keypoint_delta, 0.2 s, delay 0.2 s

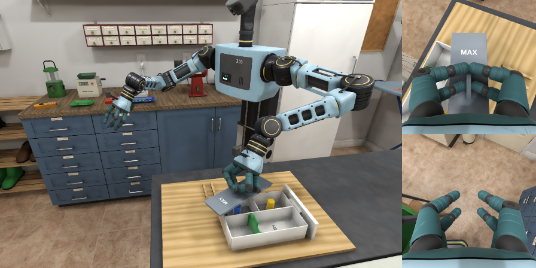R -404 427 951, -50 77 -40, -63 0 78, 30, tips 19 -23 131, 19 23 131, -19 24 131, -19 -23 131. L 96 466 540, -47 79 -40, -57 8 81, 0, tips 19 7 108, 19 -7 108, -19 -10 109, -19 10 109. Base. Camera 571, 0 45 89, 100 0 0

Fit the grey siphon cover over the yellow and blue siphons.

R500500500497500503503500496t500500500i500500500m500500500r500500500 L560504476477499556464497541t500499499i500501499m500502498r500498498 B500500500
